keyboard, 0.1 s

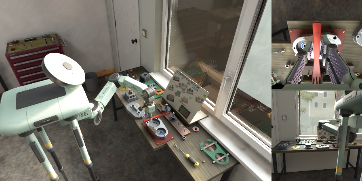R 57 1036 1022, 1 100 -2, -43 2 90, 20. Base. Camera 1209, -3 60 80, 100 4 0

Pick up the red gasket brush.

> a1 f9 s1 k6 l3 x20
